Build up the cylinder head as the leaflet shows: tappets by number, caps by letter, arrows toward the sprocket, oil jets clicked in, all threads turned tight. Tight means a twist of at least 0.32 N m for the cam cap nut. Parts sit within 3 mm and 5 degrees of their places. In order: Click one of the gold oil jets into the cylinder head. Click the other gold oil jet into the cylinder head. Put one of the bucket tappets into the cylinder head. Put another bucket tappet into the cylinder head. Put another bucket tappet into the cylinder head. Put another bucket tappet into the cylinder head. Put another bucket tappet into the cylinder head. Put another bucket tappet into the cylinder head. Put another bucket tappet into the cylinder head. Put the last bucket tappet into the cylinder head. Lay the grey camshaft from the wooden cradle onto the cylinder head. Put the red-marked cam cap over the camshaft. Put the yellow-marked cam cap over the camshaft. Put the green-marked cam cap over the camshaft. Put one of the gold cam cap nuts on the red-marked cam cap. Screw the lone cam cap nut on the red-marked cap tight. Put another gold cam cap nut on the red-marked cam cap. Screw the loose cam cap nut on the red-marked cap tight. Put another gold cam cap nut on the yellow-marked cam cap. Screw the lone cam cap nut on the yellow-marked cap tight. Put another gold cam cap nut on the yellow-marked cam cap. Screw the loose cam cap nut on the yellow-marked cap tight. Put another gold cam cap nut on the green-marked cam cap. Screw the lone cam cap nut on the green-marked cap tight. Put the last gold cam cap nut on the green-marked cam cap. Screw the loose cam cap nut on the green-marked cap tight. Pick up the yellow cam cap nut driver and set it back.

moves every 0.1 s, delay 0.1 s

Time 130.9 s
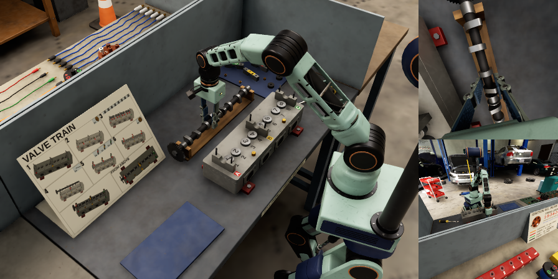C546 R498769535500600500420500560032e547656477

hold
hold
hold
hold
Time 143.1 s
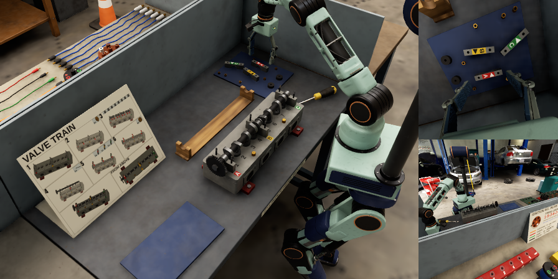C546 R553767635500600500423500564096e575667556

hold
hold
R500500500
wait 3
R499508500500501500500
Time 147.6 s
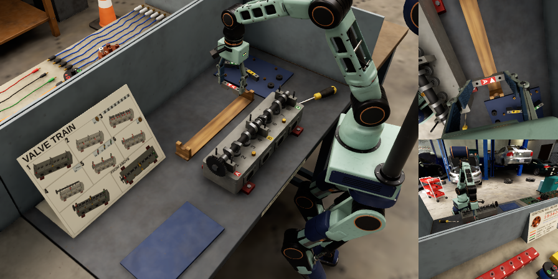C546 R516744555500600501421500562083e580638505

R490488450
R492488450
R493489450
R494489451500499500500
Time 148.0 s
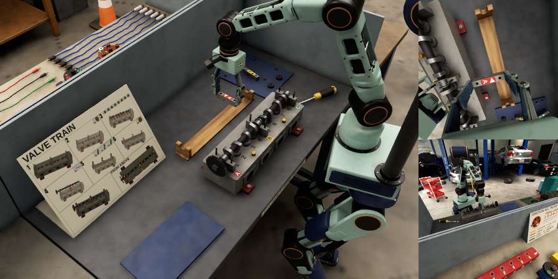C546 R513739533500600500421500561083e587635498

R495489449
R496489449
R497489450499499499500
R497489450
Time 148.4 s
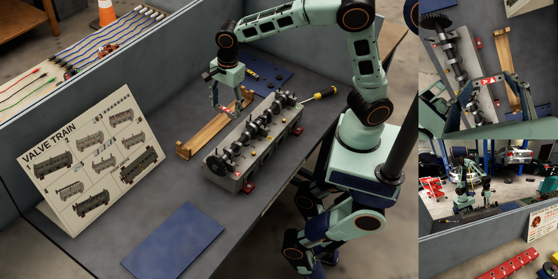C546 R511734510500600500421499561083e592633493

R496489450
R496489450500499500500
R496490450
R497492452
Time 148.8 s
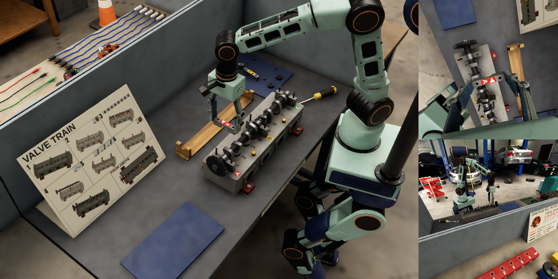C546 R510729488500600501420500560083e594633488

R498503463
R499514477e495504489
R499516490e496503492
R500512497
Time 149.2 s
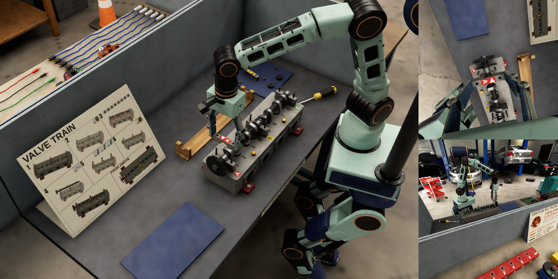C546 R510732474500600500420500559083e592634483

R500506501
R500502501
hold
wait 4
R499503499500499500500
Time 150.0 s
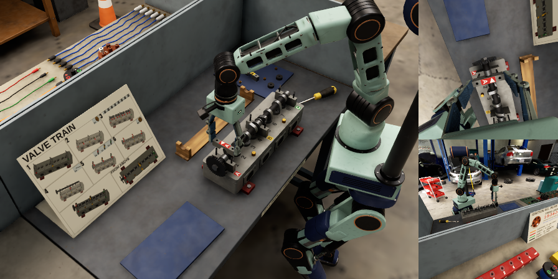C546 R510734474500600500420500559083e591634483

R498506497
R499507498
R500506499
R500505500
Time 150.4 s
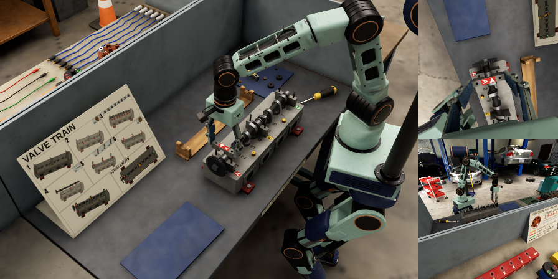C546 R509737473500600500419500559083e590635483

R500504500
R500502500
hold
hold
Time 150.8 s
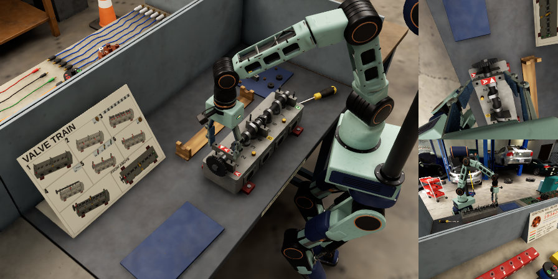C546 R509738473500600500419500559083e590635482

R500504500
R500509500
R500512500
R500512500
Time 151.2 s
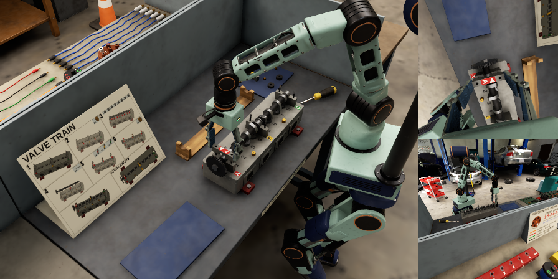C546 R509742473500600500419500559083e589636482

R500510500
R500507500
R500503500
hold
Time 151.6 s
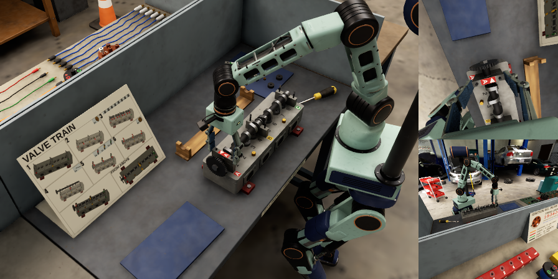C546 R509744473500600500419500559083e588636481

hold
R500502500500500500512
hold
hold
hold
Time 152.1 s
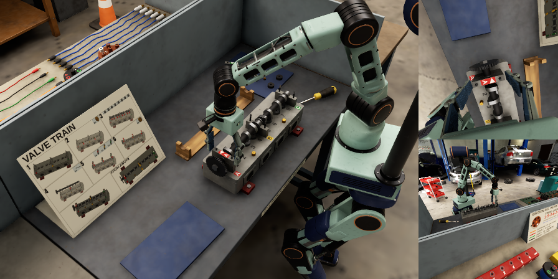C546 R509745473500600500419500559095e588636481

hold
hold
R500492500
R500482501
R500472506
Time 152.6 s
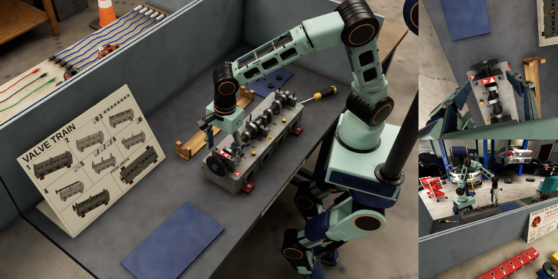C546 R509741473500600500419500559096e589635482

R500468514500500500495
R500477530500501500500
R500491543500502500500
R501502550500502499500
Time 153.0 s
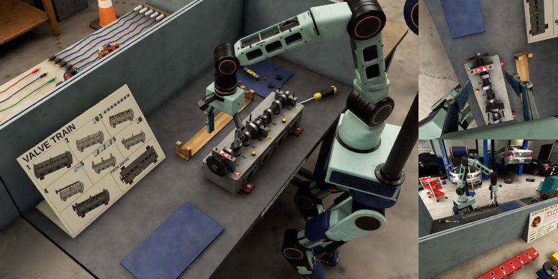C546 R509732485499600500420500560090e592633487

R501507551500502499500
R501510551500502500500
R501510550500502500500
R501510551500502500500
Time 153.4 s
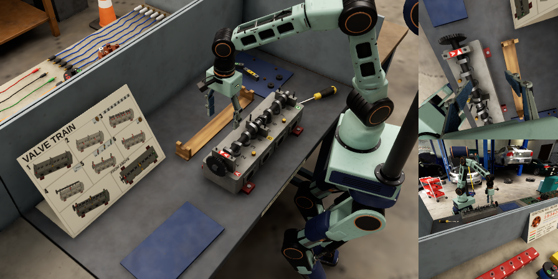C546 R509735507500600499422501562091e589634492

R501510551501502500500
R503510551501502500500
R504510550500502501500
R505510551500502501500
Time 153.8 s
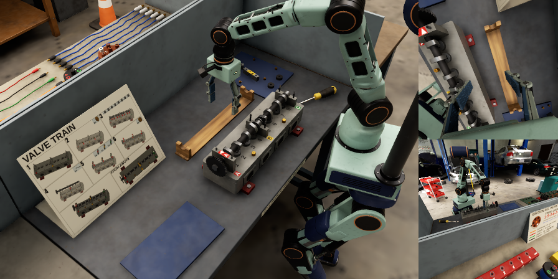C546 R510740530500600499424500565090e583636498

R507510549501502500500
R509510549501503500500
R510510549
R512510549500502500500
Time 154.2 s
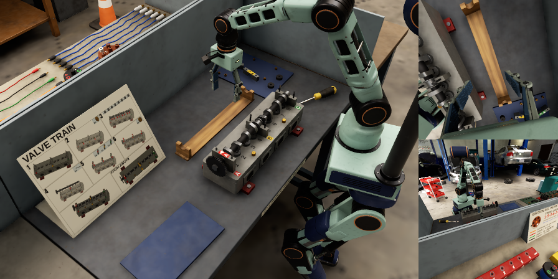C546 R513744552500600499426500567090e578640505

R514510549500503500500
R515510547
R517511547501502501500
R519511547501502501500
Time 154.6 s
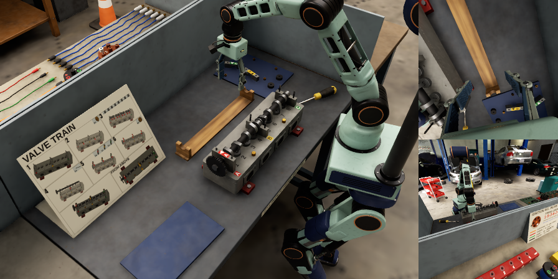C546 R519749574500600499428501570090e573644515

R521510545501502500500
R522510544501503500500
R523511545
R523511545500502500500
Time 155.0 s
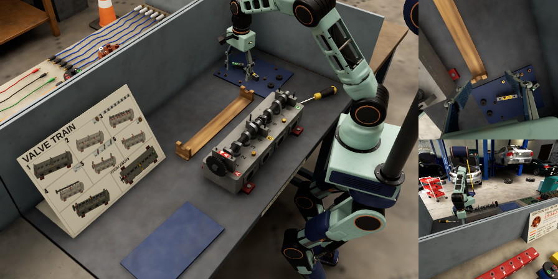C546 R528753594500600499430500572090e571649527

R523511545500503500500
R522511544
R521512541501502501500
R516518530
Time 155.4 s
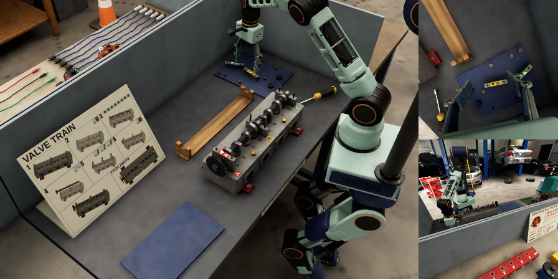C546 R537758614500600499433501574090e571656540

R510523518501501500500
R503520507
R501514502
R500506500
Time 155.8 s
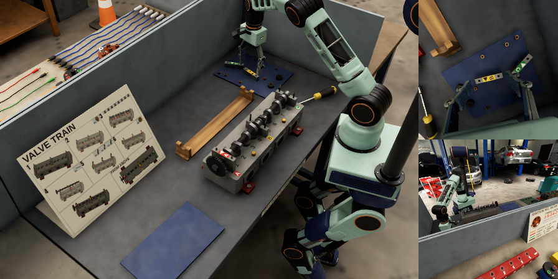C546 R540767619500600499434500575091e569661545

hold
hold
hold
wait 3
R500508500
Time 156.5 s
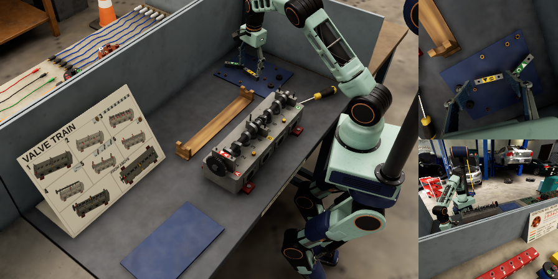C546 R540767619500600500434500575090e569661545

R500515499e494507501
R500516499500501500500
R500512499
R500506500
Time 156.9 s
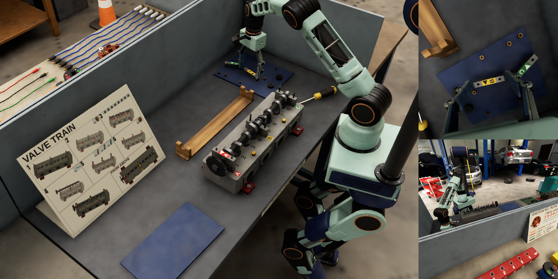C546 R540773618500600500434500575091e567664546

hold
hold
R500500500500500500483
hold
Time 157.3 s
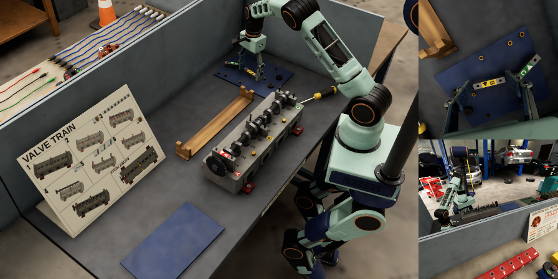C546 R540774618500600500434500575090e567664546

hold
hold
hold
hold
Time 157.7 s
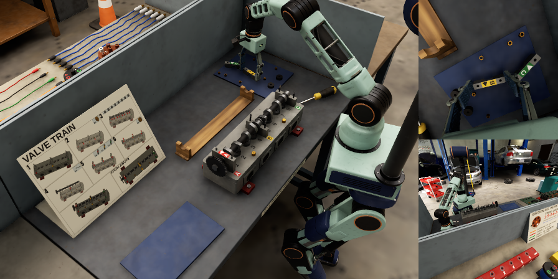C546 R540774618500600500434500575083e567664546

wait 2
R500491499500499500500
R499481497500496500500
R497474488500487500500
R495474479500477500500
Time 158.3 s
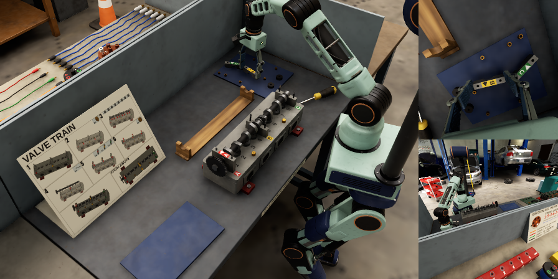C546 R539768617500600500430500572083e569659543

R493479473500471500500
R493484470499468500500
R493487471499467500500
R493487472500467500500
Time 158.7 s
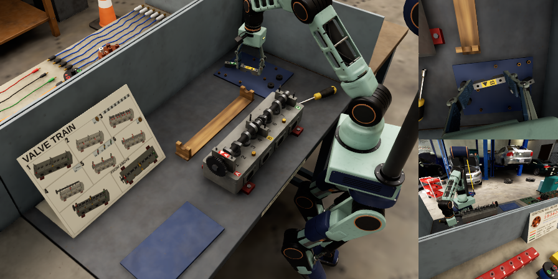C546 R537760605499600500406499534083e575650535

R493486471500468500500
R493486469499468499500
R494486469499467499500
R496487469499467500500
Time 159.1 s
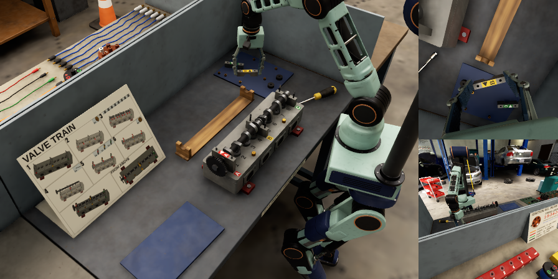C546 R534754592500600500401500484083e581643528

R497487468499468500500
R497486467499468500500
R497486466499468500500
R498487465499467500500
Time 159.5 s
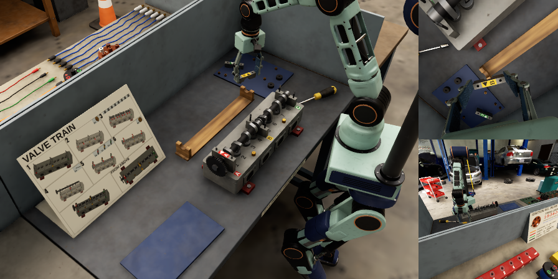C546 R533748578500600500421500438083e589637521

R500487465499467500500
R501486464499467500500
R502486464500468500500
R502487463500468500500
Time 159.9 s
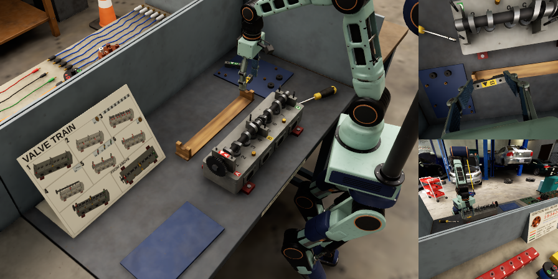C546 R534742562500600500462500408083e598632514

R503487462499468499500
R504487460499468499500
R505487460499468500500
R506486461499468500500
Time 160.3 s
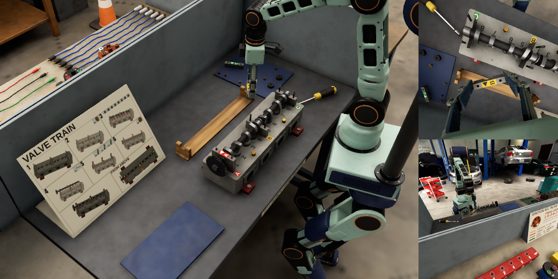C546 R536736545500600501510501401083e607629507

R506486460499467500500
R506487459499467500500
R506487460499468499500
R505489463499470499500
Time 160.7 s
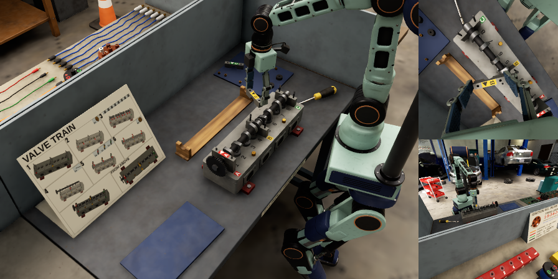C546 R539730527500600501557501418083e617627501

R504501470499476500500
R503513480499485500500
R501515490499492500500
R500512497
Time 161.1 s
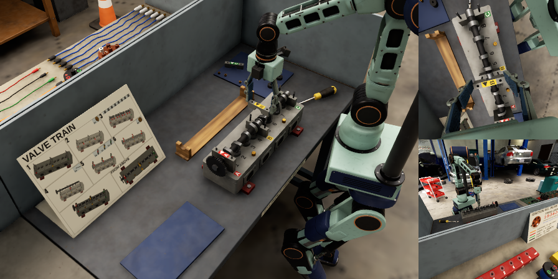C546 R541732515500600500580500440083e619627500

R501506500
hold
hold
hold
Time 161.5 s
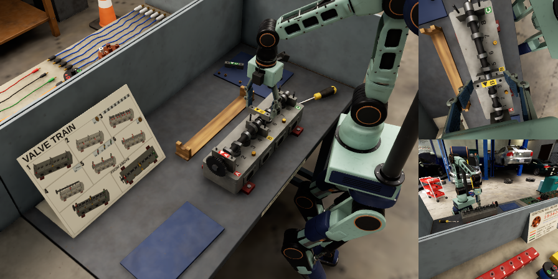C546 R541734515500600500581500441083e619627500

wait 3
R498504500
R497507500
R497507500
R499506500
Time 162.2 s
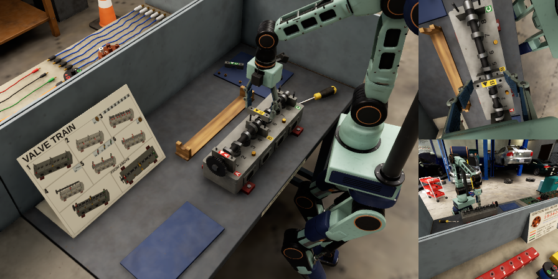C546 R540736515500600500581500441083e617627500

R500505500
R500505500
hold
hold
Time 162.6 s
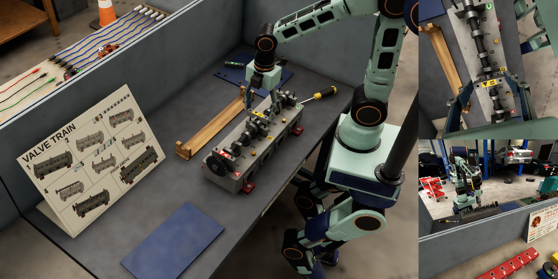C546 R540739515500600500581500441083e616627501

hold
R500504500
R500509500
R500512500
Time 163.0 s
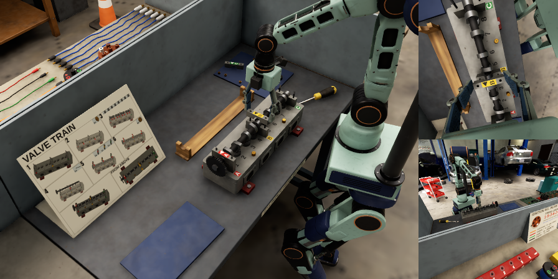C546 R540741515500600500581500441083e615627501

R500511500
R500509500
R500507500
R500504500
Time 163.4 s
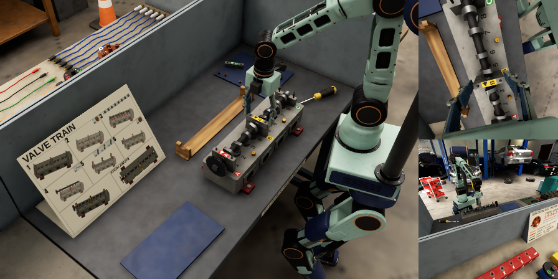C546 R540744515500600500581500441083e613628502

hold
hold
R500502501500500499512
hold
